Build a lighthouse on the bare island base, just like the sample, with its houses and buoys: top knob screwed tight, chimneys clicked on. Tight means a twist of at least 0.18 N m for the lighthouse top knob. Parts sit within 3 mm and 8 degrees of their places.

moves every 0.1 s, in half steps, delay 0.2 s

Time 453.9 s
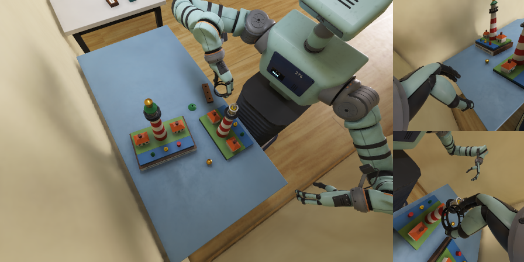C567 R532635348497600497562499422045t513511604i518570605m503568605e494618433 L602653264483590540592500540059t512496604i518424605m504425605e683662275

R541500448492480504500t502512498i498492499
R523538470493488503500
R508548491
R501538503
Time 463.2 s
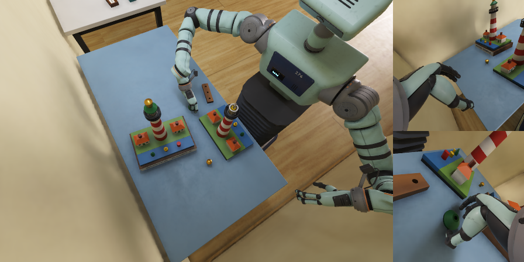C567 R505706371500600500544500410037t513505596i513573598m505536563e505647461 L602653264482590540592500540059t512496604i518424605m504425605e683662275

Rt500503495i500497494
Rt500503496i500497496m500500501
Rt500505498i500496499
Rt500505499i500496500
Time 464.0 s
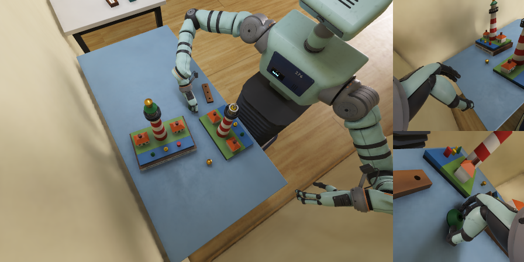C567 R506708371500600500544500410024t513513591i513564592m505536562e505648461 L602653264482590540592500540059t512496604i518424605m504425605e683662275

Rt500499499i500498499
Rt499502499i500496498m500500498
Rt500505498i501494497m500500497
Rt500506499
Rt500506499i501493498m500500497
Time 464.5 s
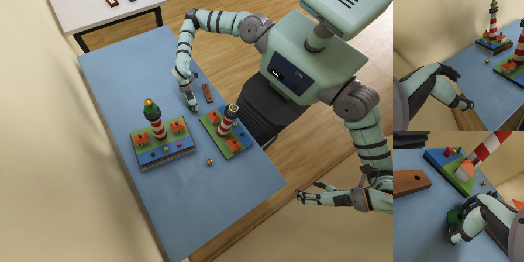C567 R506708371500600500544500410023t513514591i514562592m505536562e505648461 L602653264482590540592500540059t512496604i518424605m504425605e683662275

Rm500500497
hold
Rt500506498m500500497
hold
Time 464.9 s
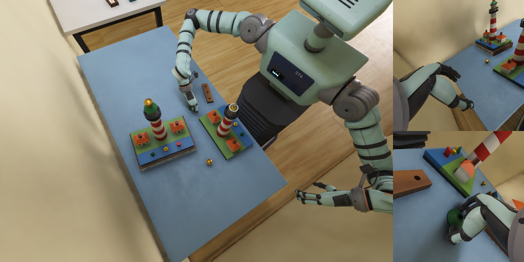C567 R506708371500600500544500410022t513514591i514562592m505536558e505648461 L602653264482590540592500540059t512496604i518424605m504425605e683662275

hold
R502492501m500500498
R502486501
R499480502
R500474500m500501499
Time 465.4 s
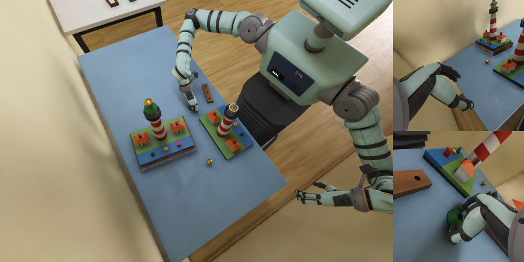C567 R506707371500600500544500410022t513515591i514562592m505536554e505648461 L602653264482590540592500540059t512496604i518424605m504425605e683662275

R504452498
R507428493
R515412481
R526406467
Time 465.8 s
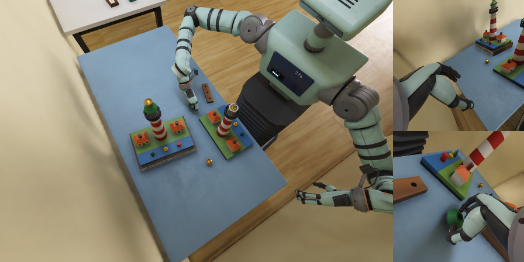C567 R506701370500600500544500410023t513515591i514562592m505537553e505644461 L602653264482590540592500540059t512496604i518424605m504425605e683662275

R532408457
R537410450501500498500
R538412448
R539412447
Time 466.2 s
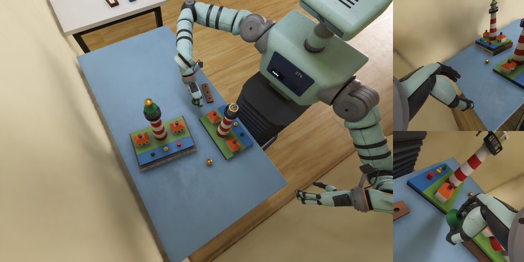C567 R512679362500600500544500410023t513515591i514562592m505537553e499635453 L602653264482590540592500540059t512496604i518424605m504425605e683662275

R539412447
R538412448501500498500
R538414448
R538414448
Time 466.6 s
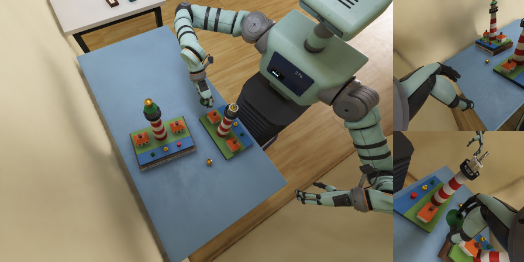C567 R519662352500600501544501410022t513515591i514562592m505537553e495631442 L602653264483590540592500540059t512496604i518424605m504425605e683662275

R538412448
R538414448
R539422454
R540434460498500499500
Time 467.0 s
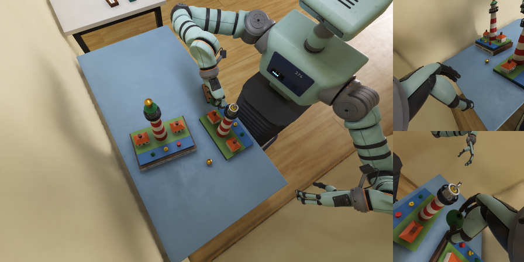C567 R528641338501600502544502410022t513515591i514562592m505537553e493619420 L602653264483590540592500540059t512496604i518424605m504425605e683662275

R533470477
R525504495
R514510505
hold
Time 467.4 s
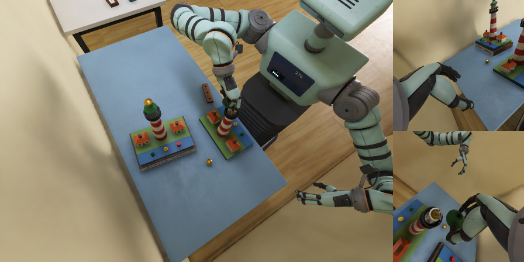C567 R536631331501600502543502410022t513515591i514562592m505537553e494613412 L602653263482590540592500540059t512496604i518424605m504425605e683662275

hold
hold
hold
R501498503
hold
